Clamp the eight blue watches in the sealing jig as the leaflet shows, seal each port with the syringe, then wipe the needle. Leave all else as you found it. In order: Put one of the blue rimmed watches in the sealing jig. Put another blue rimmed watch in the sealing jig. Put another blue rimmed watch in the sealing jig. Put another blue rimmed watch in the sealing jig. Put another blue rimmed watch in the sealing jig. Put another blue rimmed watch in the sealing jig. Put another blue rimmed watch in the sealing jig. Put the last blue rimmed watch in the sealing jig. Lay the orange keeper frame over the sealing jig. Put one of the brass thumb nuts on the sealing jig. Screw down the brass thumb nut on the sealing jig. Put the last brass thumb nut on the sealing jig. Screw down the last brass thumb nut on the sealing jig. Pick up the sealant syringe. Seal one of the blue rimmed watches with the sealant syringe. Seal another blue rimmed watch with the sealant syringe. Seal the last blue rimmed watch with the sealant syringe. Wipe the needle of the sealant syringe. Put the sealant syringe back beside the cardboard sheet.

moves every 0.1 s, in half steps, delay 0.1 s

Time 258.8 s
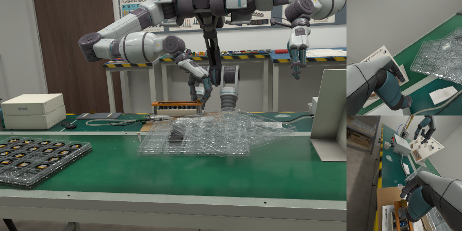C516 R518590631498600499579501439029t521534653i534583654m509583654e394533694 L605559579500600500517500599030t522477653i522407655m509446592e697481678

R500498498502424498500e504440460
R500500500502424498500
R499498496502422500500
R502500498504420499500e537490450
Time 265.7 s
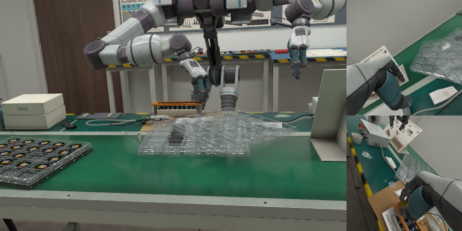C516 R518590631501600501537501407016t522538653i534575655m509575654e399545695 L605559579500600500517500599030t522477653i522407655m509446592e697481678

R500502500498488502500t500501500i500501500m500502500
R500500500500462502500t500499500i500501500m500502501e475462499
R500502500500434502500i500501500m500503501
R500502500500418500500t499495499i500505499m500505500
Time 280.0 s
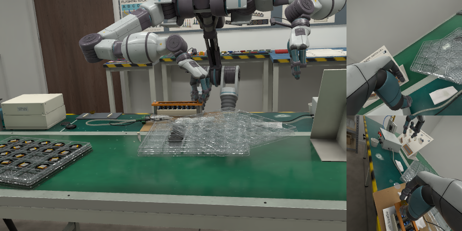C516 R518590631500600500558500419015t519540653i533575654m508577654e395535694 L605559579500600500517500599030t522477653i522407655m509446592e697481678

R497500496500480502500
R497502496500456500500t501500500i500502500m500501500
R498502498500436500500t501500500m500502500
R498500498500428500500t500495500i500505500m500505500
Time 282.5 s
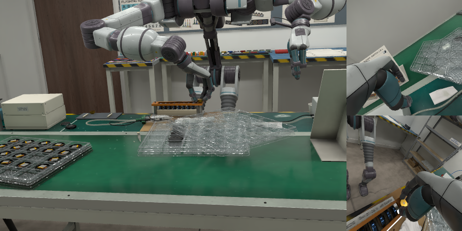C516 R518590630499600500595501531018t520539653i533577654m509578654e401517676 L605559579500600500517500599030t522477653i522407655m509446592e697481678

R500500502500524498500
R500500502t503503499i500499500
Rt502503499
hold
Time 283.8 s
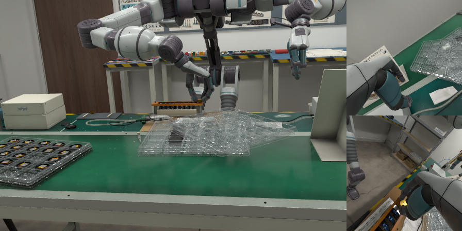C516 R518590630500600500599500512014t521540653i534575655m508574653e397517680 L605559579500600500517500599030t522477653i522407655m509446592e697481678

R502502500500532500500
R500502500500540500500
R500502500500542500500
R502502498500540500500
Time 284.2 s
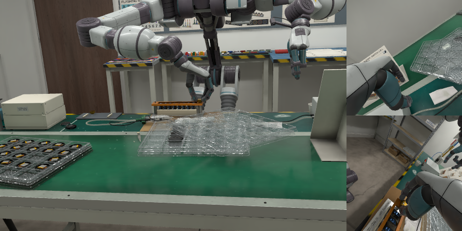C516 R518590631499600500600501494013t519541653i534575654m509574654e395515682 L605559579500600500517500599030t522477653i522407655m509446592e697481678

R502502498500534498500
R502502498500520498500t508517495m500493497
hold
R501502496
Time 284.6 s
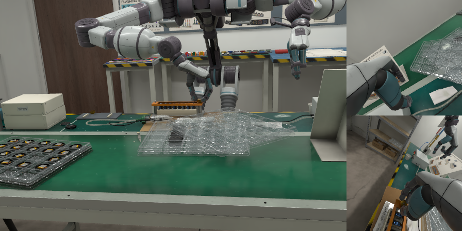C516 R518590631500600500596500472013t517541653i534574654m509575654e393516685 L605559579500600500517500599030t522477653i522407655m509446592e697481678

hold
R500500500500500500500t510518495
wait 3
R500500500500500500500
Rt511517495m499492497
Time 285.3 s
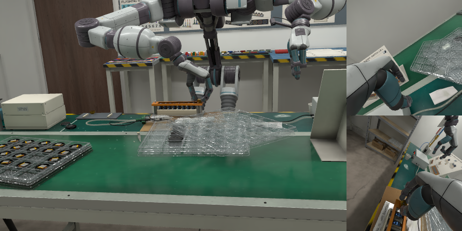C516 R518589631500600500596500472013t518541653i534574654m509575654e393515685 L605559579500600500517500599030t522477653i522407655m509446592e697481678

hold
hold
Rt508514496i498494498m500493497
Rt503505499i499498499m500497499
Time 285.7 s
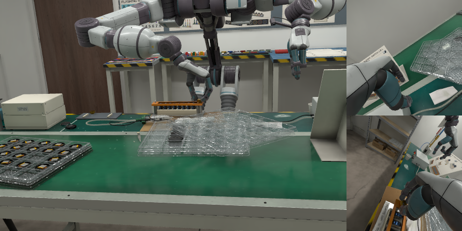C516 R518589631500600500596501473012t520542653i534574654m509575654e393515685 L605559579500600500517500599030t522477653i522407655m509446592e697481678

Rt499499500i500501500m500501500
Rt499499500
Rt500499500i500501500m500502500
Rt500499500i500501500
Rt500498500i500503500m500503500
Rt501493500i500507500m500506500
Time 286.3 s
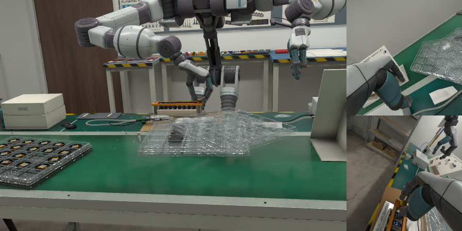C516 R518589631500600500596500472017t519539653i534576654m509577654e393515685 L605559579500600500517500599030t522477653i522407655m509446592e697481678

Rt502490500i500511500m500507500
Rt502493500i500507500
Rt502497500
Rt501500500
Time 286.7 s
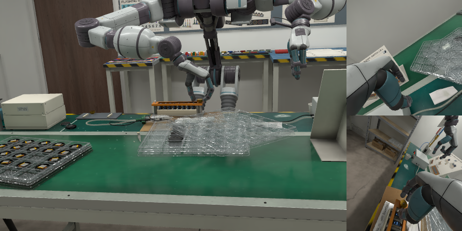C516 R518589631500600500596500472034t520530653i534585654m509584654e393515685 L605559579500600500517500599030t522477653i522407655m509446592e697481678

Ri500499501
hold
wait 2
R500494498
R500486498500502500500
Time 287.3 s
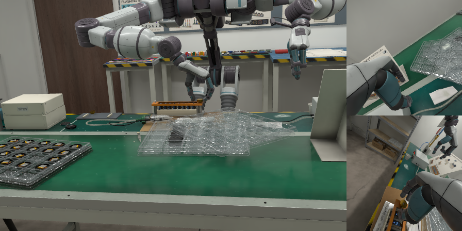C516 R518589631500600500596500472034t521530653i534585655m509585654e393515685 L605559579500600500517500599030t522477653i522407655m509446592e697481678

R494468499
R482456504i500501500
R451456512
R421466521500498500500m500501501e448466566
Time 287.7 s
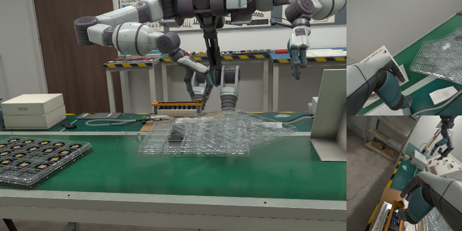C516 R517584631500600500596500471034t521530653i534585655m509585654e391512687 L605560579500600500517500599030t522477653i522407655m509446592e697481678

R394480528500496500500e437468591
R380488531m500501500e438474605
R374494532502496500500e442482612
R374494532t500499501i500501500m500501500e450480613
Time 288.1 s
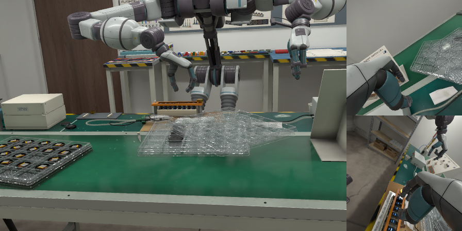C516 R497578636500600499596500473035t521530653i534586655m509586655e379507704 L605560579500600500517500599030t522477653i522408655m509446592e697481678

R374496532500496502500t500499500e460484611
R374492530500496502500e465482609
R374496532e473484606
R374500532502496502500e480484598
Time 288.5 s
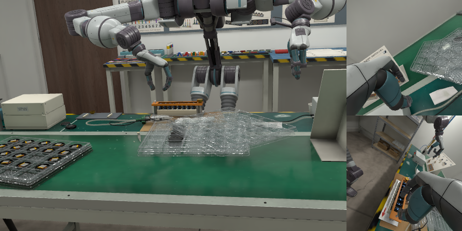C516 R471577642500600499597500475036t521530653i534587655m509586655e370503728 L605559579500600499517501599030t522477653i522407655m509446592e697481678

R374508530e486486589
R375516530502496502500e489488584
R375522530502496502500e493492575
R375522530e497490566
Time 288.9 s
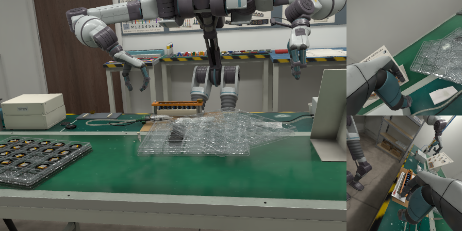C516 R445578649500600499597500478036t521529653i534587655m509586655e366500748 L605560579500600500517500599030t522477653i522407655m509446592e697481678

R376526532502496502500e498494562
R376526532e500492551
R376526532502496502500
R375524530500496502500
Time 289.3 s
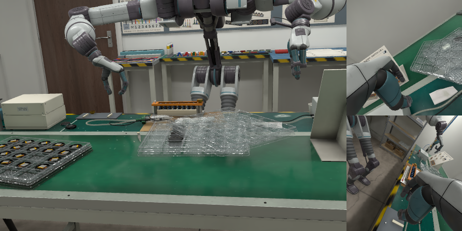C516 R419583656500600499598500480037t521529653i534587655m509586655e366498761 L605560579500600500517500599030t522477653i522408655m509446592e697481678

R383528528
R397532525502498502500
R430538517502498502500
R461544508
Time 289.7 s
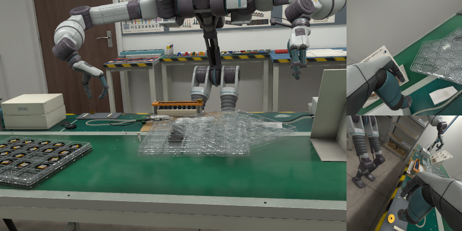C516 R395588662500600499598499482037t521529653i534587655m509586655e367498768 L605559579500600500517500599030t522477653i522407655m509446592e697481678

R486538503500498502500
R496526501
R500512500
hold
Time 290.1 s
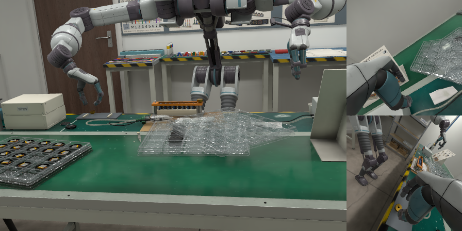C516 R390595663500600500599500483037t521529653i534587655m509586655e367500766 L605560579500600500517500599030t522477653i522407655m509446592e697481678

hold
R500506500e499494496
R500514498t500501501i500499500m500499500
R497520496
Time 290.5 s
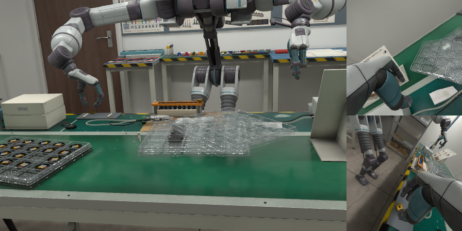C516 R390597663500600500599500483037t521529653i534587655m509586655e367500766 L605559579500600500517500599030t522477653i522407655m509446592e697481678

R498528498t500501500
R500530498
R502528498t500501500i500499500m500499500
R500522500
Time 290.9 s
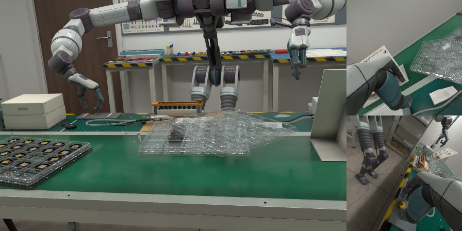C516 R390602663500600500599500483034t521531653i534586655m509586655e367501764 L605559579500600500517500599030t522477653i522407655m509446592e697481678

R500516500t500501500i500498500m500498500
R500510500t500501500
R500506500
Rt500501500
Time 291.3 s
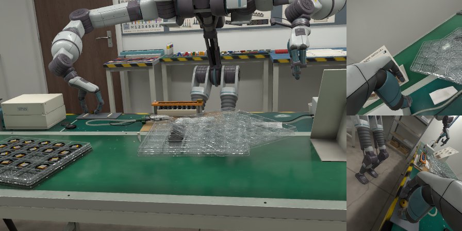C516 R390605663500600500599500483032t521531653i534584655m509584655e367503763 L605559579500600500517500599030t522477653i522407655m509446592e697481678

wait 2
Rt500504500i500495500m500496500
Rt500506500i500494500m500495500
Ri500493500m500495500
Rt500506500i500492499m500495500
Rt500505500i499491499m500495500
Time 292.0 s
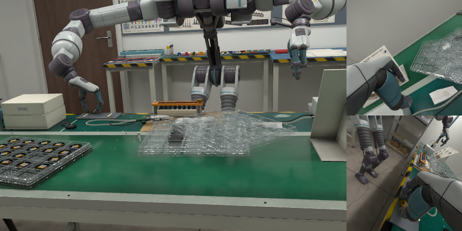C516 R390605663500600500599500483023t521536654i534582656m509579655e367503763 L606560579500600500517500599030t522477653i522407655m509446592e697481678

Rt500500499i499491499m500495500
Rt501503499i499497499m500499499
Rt501508498i499496498m500498498
Rt502514497i499495498m500497498
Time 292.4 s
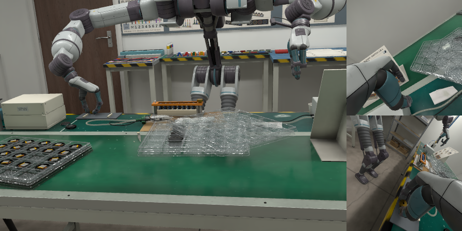C516 R390605663500600500599500483018t521537653i534576656m509575655e367503763 L605559579500600500517500599030t522477653i522407655m509446592e697481678

Rt501514496i499494498m500496498
Ri499493498m500495498
Rt501512497
hold
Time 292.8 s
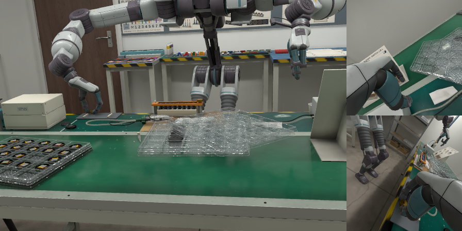C516 R390605663500600500599500483016t521539653i534577655m509575654e367503763 L605559579500600500517500599030t522477653i522408655m509446592e697481678

hold
R500498500
R502490500
R512466498t502510497
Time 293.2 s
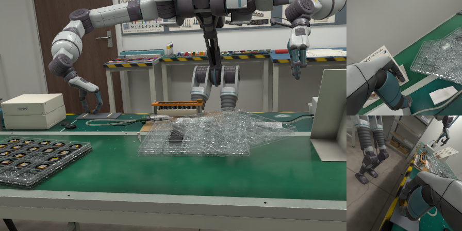C516 R390605663500600500599500483016t521539653i534577655m509575654e367503763 L605559579500600500517500599030t522477653i522407655m509446592e697481678

R523442493t501508498i499494498m500497499
R540420488
R560416483500502500500t501509498
R583426475500506500500i499495499e497480496
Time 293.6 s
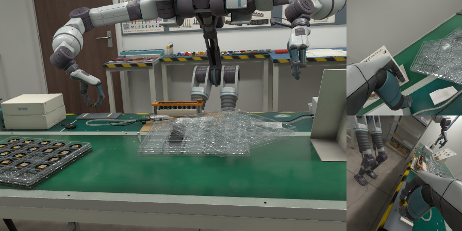C516 R395595661499600500599500483016t521539653i534576655m509575654e367500765 L605559579500600500517500599030t522477653i522407655m509446592e697481678

R600446471502508500500
R613458464502508500500t502510498i499494499m500496499
R619466463500510498500t501509498m500497499
R621476465500510498500t501510498m499496499e500504451
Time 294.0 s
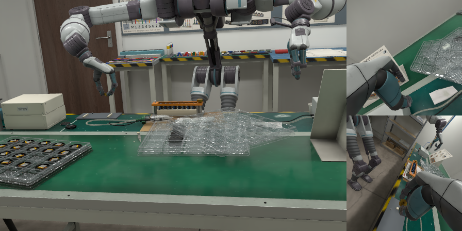C516 R414582655498600500598502478016t521539653i534577655m509576654e366498762 L605559579500600500517500599030t522477653i522407655m509446592e697481678

R623484464500510498500t501511497i499493498m499495498e502504438
R625494462500508498500t502512497e503510428
R627504461500508498500e506516421
R625506462498508498500i498492497e511520416
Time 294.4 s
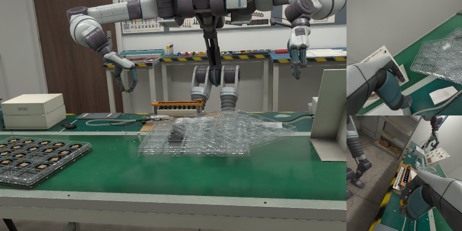C516 R440578648499600501596502472016t521539653i534577655m508575654e366499749 L605560579500600500517500599030t522477653i522407655m509446592e697481678

R619510463498508498500e515516413
R596518472498506498500e516520427
R567524480498504498500e513516446
R535528491
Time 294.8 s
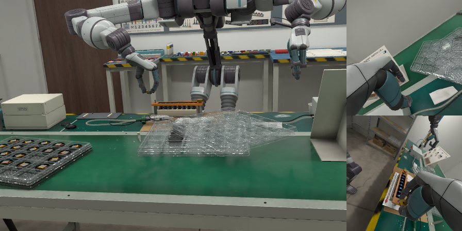C516 R464580640498600501594502467016t521539653i534577655m508575654e369503731 L605559579500600500517500599030t522477653i522407655m509446592e697481678

R511522496
R500514500
Rt501508497i499494498m500498499
hold
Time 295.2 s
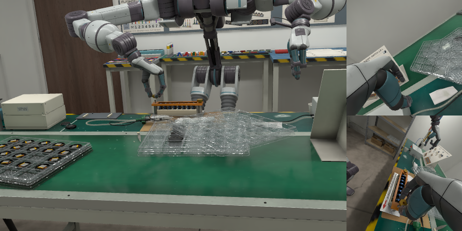C516 R468585639499600500594501466016t521539653i534577655m508575654e371505727 L605559579500600500517500599030t522477653i522407655m509446592e697481678

Rt501509498
hold
hold
R498504502
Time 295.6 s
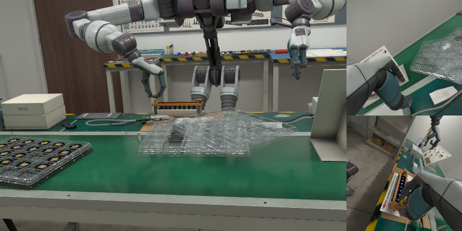C516 R468585639499600500594501466016t521539653i534577655m508575654e370505727 L605559579500600500517500599030t522477653i522407655m509446592e697481678

R498508502
R500510502
R500506500
hold
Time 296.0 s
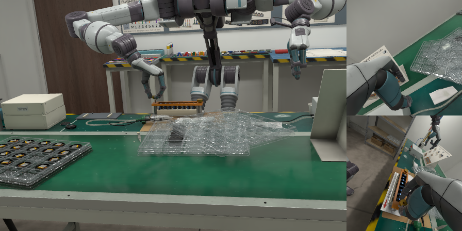C516 R468586639499600500594501466016t521539653i534577655m508575654e370506727 L605559579500600500517500599030t522477653i522407655m509446592e697481678

hold
hold
R500502502
R500504502
R500506502
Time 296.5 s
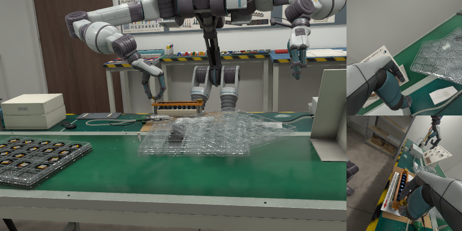C516 R468586639499600500594501466016t521539653i534577655m508575654e371506727 L605559579500600500517500599030t522477653i522407655m509446592e697481678

R500508500
R500510500
R500510500
R500510500
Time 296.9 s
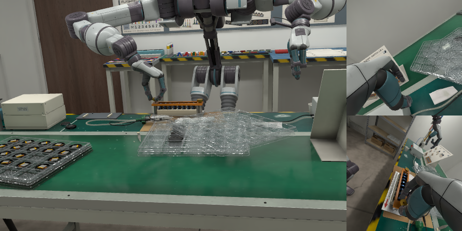C516 R468588639499600500594501466016t521539653i534577655m508575654e371507727 L605559579500600500517500599030t522477653i522407655m509446592e697481678

R500510500
hold
R500500500m500497499
Rt501510497
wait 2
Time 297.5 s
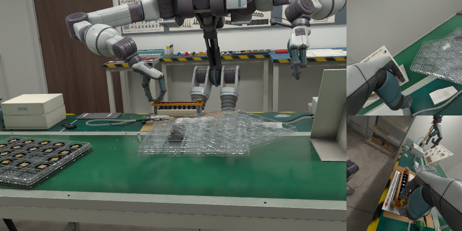C516 R468589639499600500594501466016t521539653i534577655m508575654e371507727 L605559579500600500517500599030t522477653i522407655m509446592e697481678

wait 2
R500500500500524498500t501509498
R500500500500546498500t500507498i499495499m500498499
R498498502500558498500
R498500502500560498500
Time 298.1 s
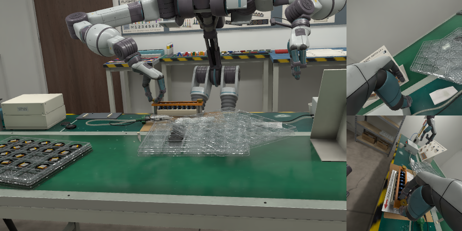C516 R468589639500600500587500451016t521539653i534577655m509575654e370507730 L605560579500600500517500599030t522477653i522407655m509446592e697481678

R500500500500564500500t502507498
R500500500500564500500
R500500500498562500500
R500500502498556500500t501506499i500497499m500498500e505528505
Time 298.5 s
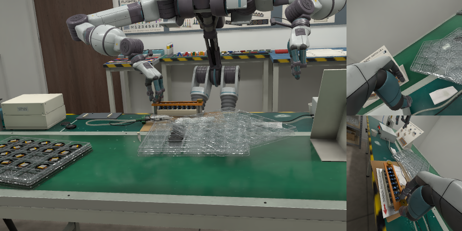C516 R468589640501600501558501418017t520539653i534576655m509576654e370511736 L605559579500600500517500599030t522477653i522407655m509446592e697481678

R500500502498542502500t500502500i500499500m500499500
R502500500498524502500t500499500i499500500m500501500
R502500500498500502500i499501500
R500500502500480500500t500499500i500501500m500501500
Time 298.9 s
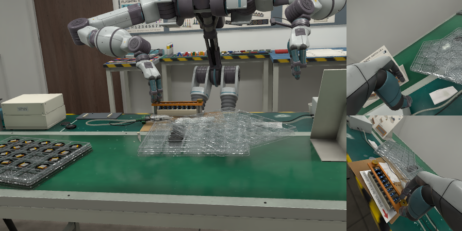C516 R468589640500600500531500405018t520538653i534577655m509576655e370516736 L605559579500600500517500599030t522477653i522407655m509446592e697481678

R500500502500460500500i500502500m500501500
R500502500500444500500t500498500i500503500m500503500
R500500500500436500500t501495500i500507500m500507500
R500500498502434500500t501496500i500505500e495460477
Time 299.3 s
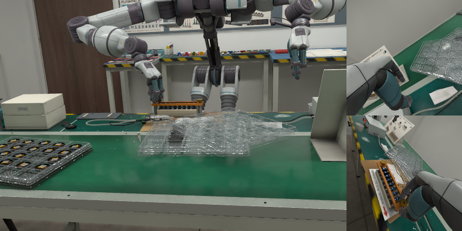C516 R468590640500600500554500416022t519536653i534579655m509578654e370512736 L605559579500600500517500599030t522477653i522407655m509446592e697481678

R500498498502436500500t501497500i500503499m500504500
R499498496502436498500t501499500
R500500498502432498500
R500500498502430500500e513518456
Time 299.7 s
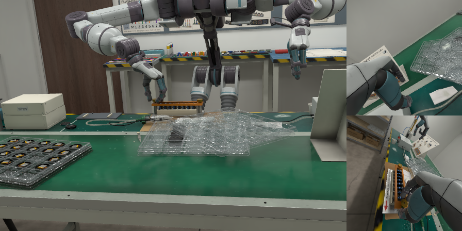C516 R468589640500600500586500448031t521532653i534584654m509584654e370506731 L605560579500600500517500599030t522477653i522407655m509446592e697481678

R500500500502426500500
R502502500502414500500
R502500498502402502500t500502500m501498500
R502500498502402502500t500505500i500496500m501495500
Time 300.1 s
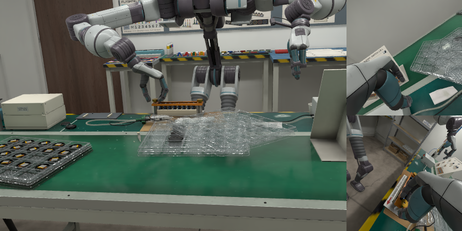C516 R468589640500600499600500500031t521532653i534584654m509584654e373510721 L605559579500600500517500599030t522477653i522407655m509446592e697481678

R502498498502412502500i500492500m500495500
R502500500502442502500t500505500i500496500m500495500e528502439
R502500500502472502500t500504500i500496500m500495500
Rt500499500i500501500m500499500
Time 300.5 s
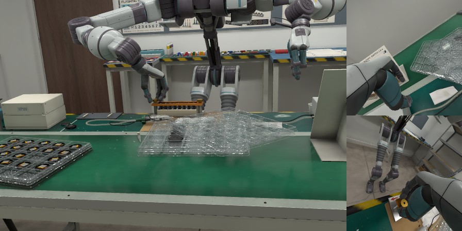C516 R468589639501600499583500556021t521537653i534578654m509579655e380513705 L605560579500600500517500599030t522477653i522407655m509446592e697481678

Rt500502499i500498500m500500499
Rt501504499m500500499
Rt501505499i500497500m500498499
R500500500500504500500
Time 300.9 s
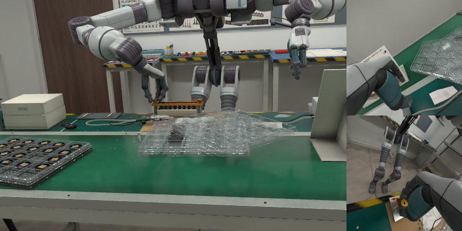C516 R468589640500600500581499559019t521538653i534578654m509578654e381513704 L605559579500600500517500599030t522477653i522407655m509446592e697481678

R500500502500526500500
R500500502500550500500t500503499
R498498502500568500500e470492563
R500498502500574500500t501504499
